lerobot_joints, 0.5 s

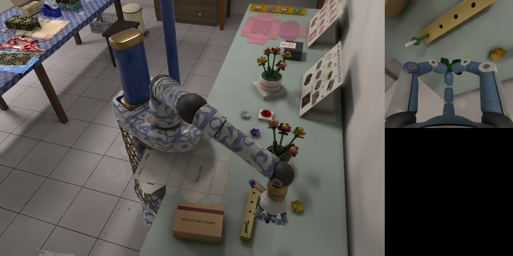R joints 22 62 40 64 -38 65 -44, 659 -30 127, 1 0 -100, 48 88 0, 9, tips 0 -12 132, 12 7 132, -10 6 132. Torso joints 593. Base. Camera 887 -537 1085, -55 45 -70, 67 74 -5
{"j1.pos": 22.4, "j2.pos": 62.3, "j3.pos": 39.7, "j4.pos": 64.1, "j5.pos": -38.4, "j6.pos": 65.3, "j7.pos": -44.4, "grip.pos": 7, "thumb_x.pos": 0.0, "thumb_y.pos": -12.3, "thumb_z.pos": 132.1, "index_x.pos": 12.2, "index_y.pos": 7.0, "index_z.pos": 132.1, "middle_x.pos": -10.4, "middle_y.pos": 5.7, "middle_z.pos": 132.1, "t1.pos": 593.3, "forward.pos": 0.0, "left.pos": 0.0, "turn_left.pos": 0.0}

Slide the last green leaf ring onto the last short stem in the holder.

{"j1.pos": 33.1, "j2.pos": 54.4, "j3.pos": 42.7, "j4.pos": 75.5, "j5.pos": -37.6, "j6.pos": 64.3, "j7.pos": -47.6, "grip.pos": 0, "thumb_x.pos": 0.0, "thumb_y.pos": -9.3, "thumb_z.pos": 130.1, "index_x.pos": 8.1, "index_y.pos": 5.1, "index_z.pos": 129.6, "middle_x.pos": -5.5, "middle_y.pos": 3.7, "middle_z.pos": 129.2, "t1.pos": 594.1, "forward.pos": 0.0, "left.pos": 0.0, "turn_left.pos": 0.0}
